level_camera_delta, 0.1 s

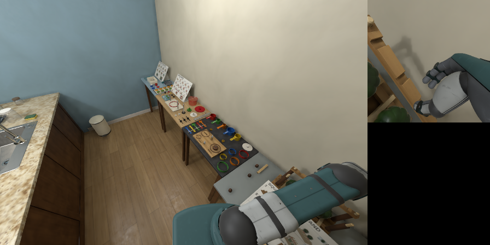R 860 787 276, 11 96 -25, 77 8 63, 37, tips 15 21 124, 24 73 125, 6 73 125. Base. Camera 1033, 0 68 73, 100 0 0

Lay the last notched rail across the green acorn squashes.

R500496494489485501501t500499500i500501500m500501500
